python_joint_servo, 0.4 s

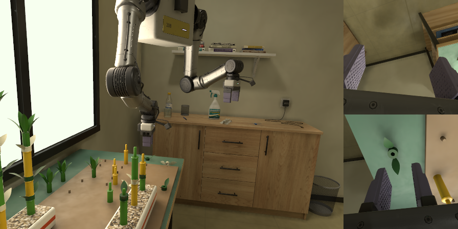R joints 21 26 -121 104 6 -72 85, 20 -104 96, 0 0 -100, 51 -86 0, 32. L joints -16 14 -3 133 14 -115 13, 273 264 309, 0 0 -100, 0 -100 0, 94. Torso joints 652. Base. Camera 758 -923 441, -58 79 -18, 80 60 4
right.servo_j([0.365, 0.454, -2.114, 1.823, 0.101, -1.261, 1.492])
right.gripper.move(0.032)
left.servo_j([-0.274, 0.249, -0.052, 2.314, 0.248, -2.009, 0.226])
left.gripper.move(0.094)
torso.move(0.652)
base.move(0.000, 0.000, 0.000)

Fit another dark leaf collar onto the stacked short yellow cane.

right.servo_j([0.334, 0.383, -2.132, 1.684, 0.100, -1.193, 1.461])
left.servo_j([-0.275, 0.249, -0.051, 2.313, 0.248, -2.006, 0.226])
